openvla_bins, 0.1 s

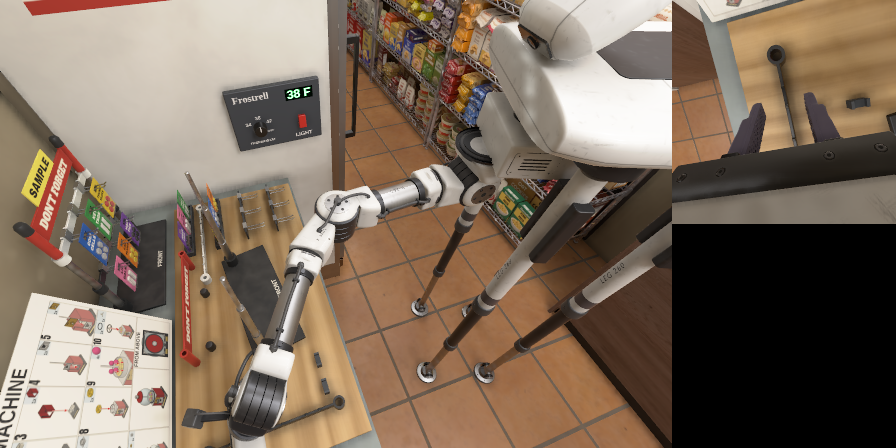R -190 405 593, -36 68 64, -32 -74 60, 46. Base. Camera 1683, -1 -63 -78

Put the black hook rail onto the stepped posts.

125 133 133 128 128 128 55 128 128 128
